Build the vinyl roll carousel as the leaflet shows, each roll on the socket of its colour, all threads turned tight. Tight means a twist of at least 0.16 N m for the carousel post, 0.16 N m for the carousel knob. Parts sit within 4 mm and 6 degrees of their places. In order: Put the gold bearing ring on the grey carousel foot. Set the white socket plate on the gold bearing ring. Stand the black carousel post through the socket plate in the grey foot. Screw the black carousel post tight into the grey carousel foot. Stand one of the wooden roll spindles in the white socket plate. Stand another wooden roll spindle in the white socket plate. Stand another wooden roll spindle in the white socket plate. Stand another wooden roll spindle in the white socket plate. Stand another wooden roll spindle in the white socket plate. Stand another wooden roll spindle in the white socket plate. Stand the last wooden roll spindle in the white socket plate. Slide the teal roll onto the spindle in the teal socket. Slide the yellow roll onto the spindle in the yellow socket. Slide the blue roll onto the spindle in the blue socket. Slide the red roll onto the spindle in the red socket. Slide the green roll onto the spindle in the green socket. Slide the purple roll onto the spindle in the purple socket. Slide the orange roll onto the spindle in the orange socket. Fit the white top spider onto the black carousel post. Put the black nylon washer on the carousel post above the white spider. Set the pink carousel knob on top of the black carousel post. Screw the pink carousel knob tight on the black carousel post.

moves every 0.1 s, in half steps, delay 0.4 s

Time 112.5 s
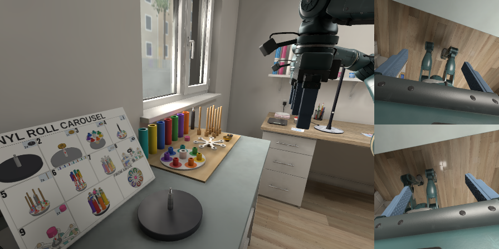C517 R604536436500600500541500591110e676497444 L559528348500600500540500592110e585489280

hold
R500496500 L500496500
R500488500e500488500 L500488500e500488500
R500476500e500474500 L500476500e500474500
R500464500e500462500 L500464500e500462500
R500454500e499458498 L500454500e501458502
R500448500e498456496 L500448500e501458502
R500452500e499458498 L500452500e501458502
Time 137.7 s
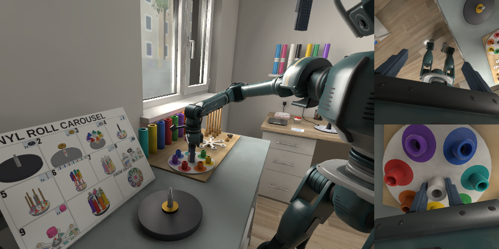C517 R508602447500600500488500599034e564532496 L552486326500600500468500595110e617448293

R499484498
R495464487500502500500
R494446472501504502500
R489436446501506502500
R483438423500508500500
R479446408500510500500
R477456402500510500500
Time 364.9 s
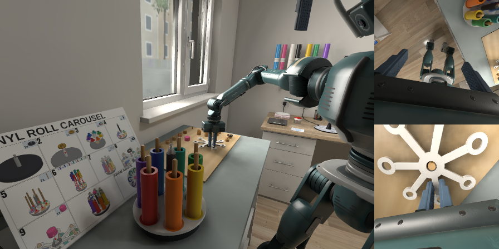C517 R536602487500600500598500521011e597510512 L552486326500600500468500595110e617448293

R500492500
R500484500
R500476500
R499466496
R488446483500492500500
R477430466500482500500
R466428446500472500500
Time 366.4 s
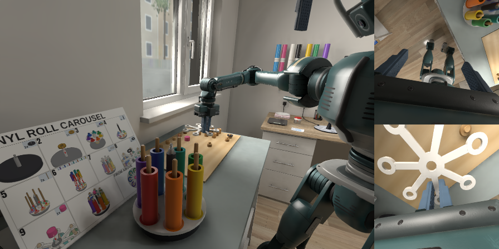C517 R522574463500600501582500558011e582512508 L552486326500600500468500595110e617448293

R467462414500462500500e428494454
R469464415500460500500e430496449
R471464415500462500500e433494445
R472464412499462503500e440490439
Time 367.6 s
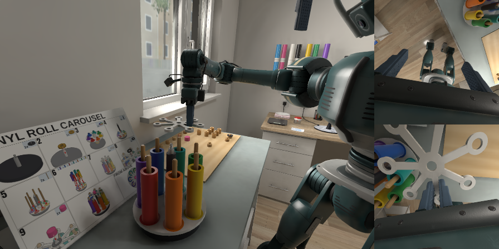C517 R504550411499600501513499599011e542509476 L552486326500600500468500595110e617448293

R491484412500462500500
R493496417500466500500
R496510431499470503500
R498522454499480503500
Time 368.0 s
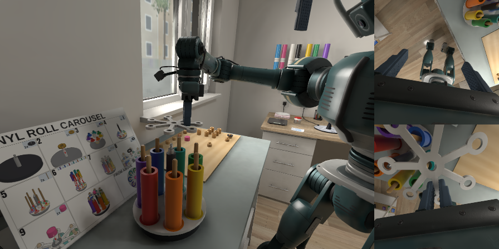C517 R501544391499600501484499599011e535506459 L552486326500600500468500595110e617448293

R498526477498490501500
R499518492
hold
hold
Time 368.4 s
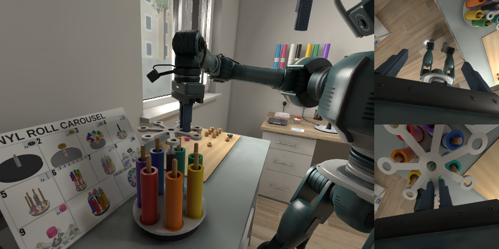C517 R500544375499600501461498592011e531504443 L552486326500600500468500595110e617448293

hold
R501512502
R503524501502500499500
R503528501
R500522500
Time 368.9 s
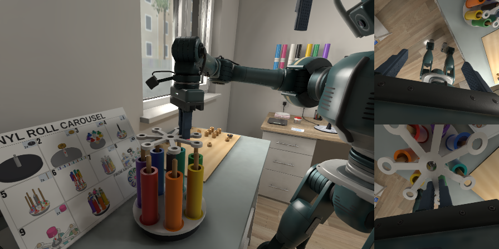C517 R500547373499600501458499591011e531506440 L552486326500600500468500595110e617448293

R500512500
R500504500
hold
hold
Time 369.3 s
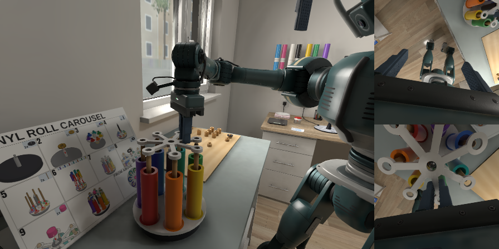C517 R500552373499600502458498591011e531509440 L552486326500600500468500595110e617448293

R500508500498500501500
R497516499
R498520501
R499518498
R497516499
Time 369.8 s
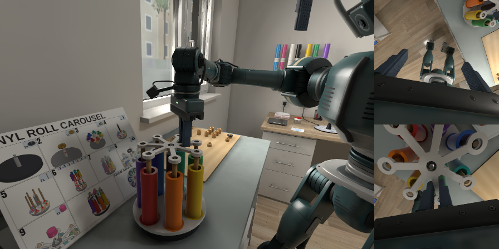C517 R500553373499600502458498591011e531509441 L552486326500600500468500595110e617448293

hold
hold
R497502499500500500511
hold
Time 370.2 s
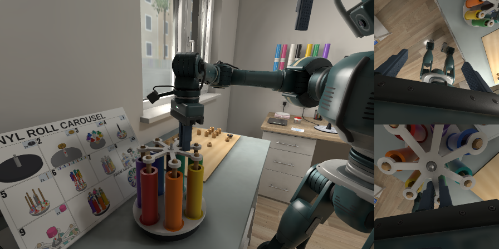C517 R500557373499600501458499591011e531511441 L552486326500600500468500595110e617448293

hold
hold
hold
hold
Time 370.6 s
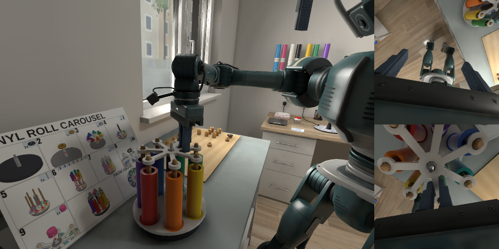C517 R500557373499600501458499591013e531511441 L552486326500600500468500595110e617448293

R500486500
R499472504
R492460518500506500500
R482460538500514500500
R473472567500522500500
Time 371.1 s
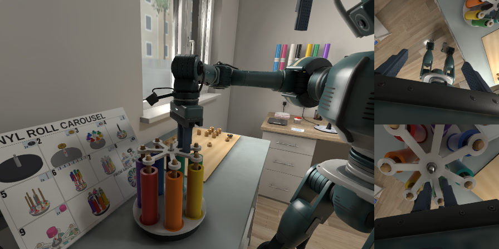C517 R500557373499600501458499591022e531511441 L552486326500600500468500595110e617448293

R471486591500528500500
R479500606500532500500
R484510610500534500500
R493516609500534500500
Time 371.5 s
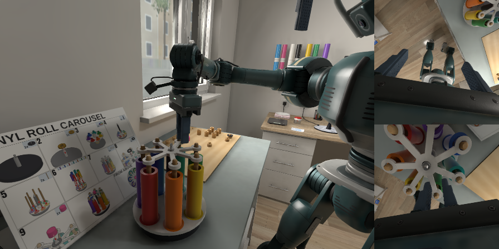C517 R498550377499600501463499593022e531508443 L552486326500600500468500595110e617448293

R499518609500534500532e535506585
R508522610500534500500e541504585
R513524608500532500500
R517526606502532499500
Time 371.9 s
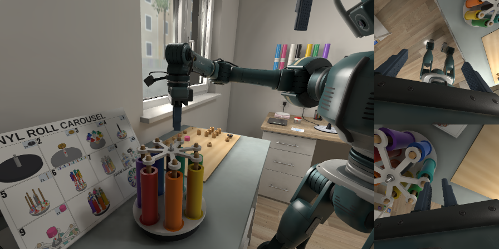C517 R493549398499600501485499599022e535508460 L552486326500600500468500595110e617448293

R522526607501532497500
R525526606499534498500
R529524602500532500500
R533526603500532500500
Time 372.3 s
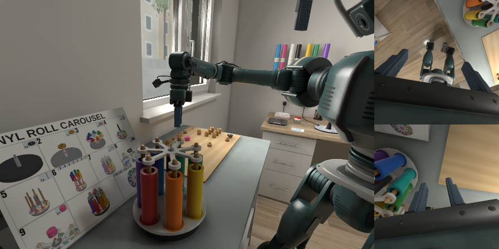C517 R494554421499600500510500600041e543510478 L552486326500600500468500595110e617447293

R537526603500534500500
R539526601500534500500
R542526600502532499500
R545526596501532497500
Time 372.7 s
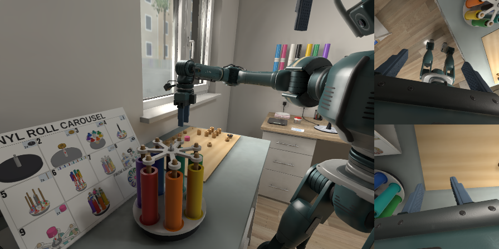C517 R500560447499600500536500593054e560513496 L552486326500600500468500595110e617447293

R547526596499532498500
R551526594500532500500
R555526593500532500500e580494526
R557524592500534500500e577496519
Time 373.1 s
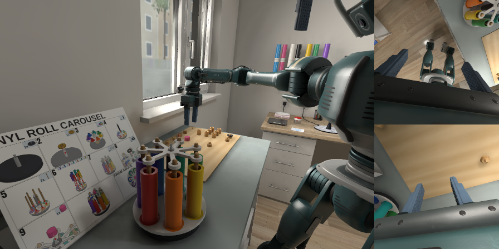C517 R507565466499600500556500583054e573513504 L552486326500600500468500595110e617447293

R558524590500534500500e575496513
R564526589502532499500e574494510
R567526584502532499500
R572528580500532500500
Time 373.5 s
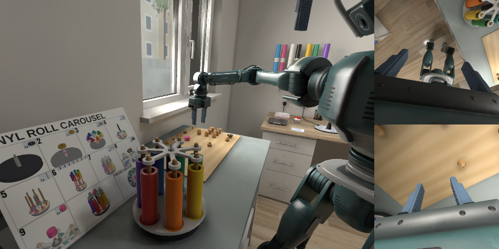C517 R518571486500600500574500567054e590511511 L552486326500600500468500595110e617448293

R575530577500532500500
R577530572500532500500e566498495
R581532566499532498500
R586534560500532500500
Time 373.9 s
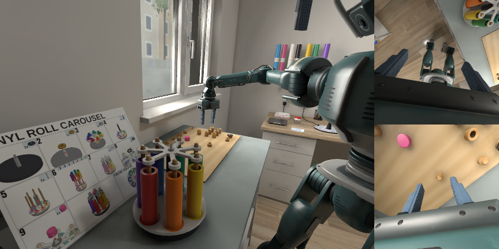C517 R532577505500600500588500547054e606510513 L552486326500600500468500595110e617448293

R587538553500532500500
R581542541500528500500e555504487
R570544530502524499500
R548540516500516500500
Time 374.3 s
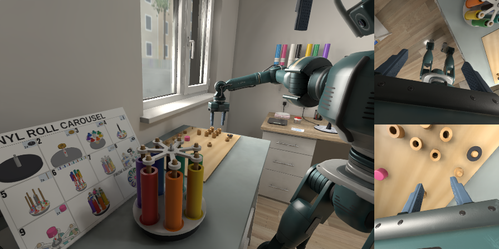C517 R551585522500600499598500521054e624508511 L552486326500600500468500595110e617447293

R528532507500508500500
R510516503
hold
R500500500
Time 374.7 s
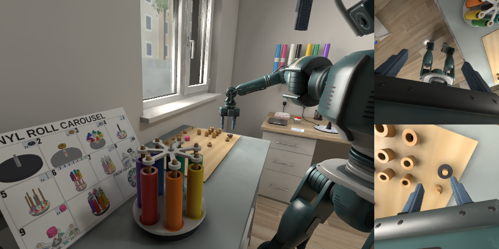C517 R567594530500600499600500502054e633508509 L552486326500600500468500595110e617447293

hold
R500502500
R500512500
R498524501501500497500
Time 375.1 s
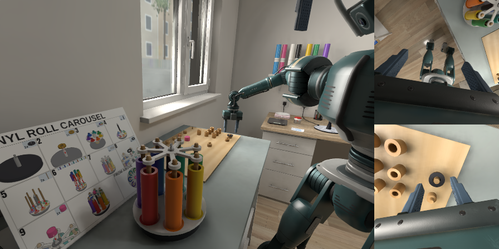C517 R569597531500600499600500500054e634509509 L552486326500600500468500595110e617447293

R498526501
R500522500
R502512499
hold
hold
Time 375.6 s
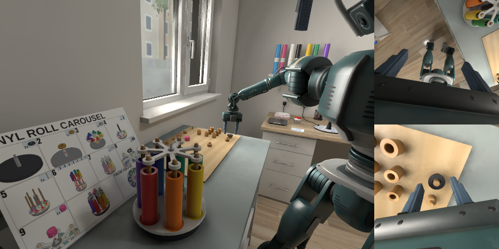C517 R569600531501600500600499500054e632509509 L552486326500600500468500595110e617447293

R500500500500500500470
hold
hold
hold
hold
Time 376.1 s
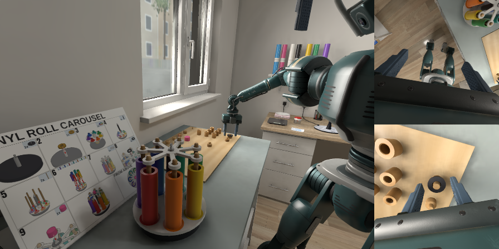C517 R569602531501600500600499500054e631510510 L552486326500600500468500595110e617447293

hold
hold
hold
R499494498
